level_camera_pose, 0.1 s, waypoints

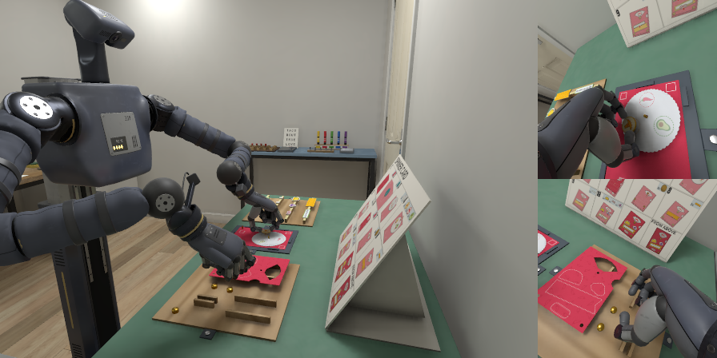R -94 353 603, -5 93 35, 99 9 -11, 17, tips 17 25 106, 17 70 107, 7 44 75, -10 40 66, -21 39 60. L -16 403 916, 0 100 0, -97 0 -25, 12, tips 17 -28 107, 17 -65 108, 6 -45 66, -10 -41 59, -22 -40 54. Camera 412, 0 24 97, 100 2 0
R477588401495593535599509489017t500500500i500500500m500500500r500500500l500500500 L496601479500600500403500475012t500500500i500500500m500500500r500500500l500500500

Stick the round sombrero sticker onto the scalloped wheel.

R477588401496593535599509488017i500499501l500500499 L496603479500600500403500475000t500498499i501503499
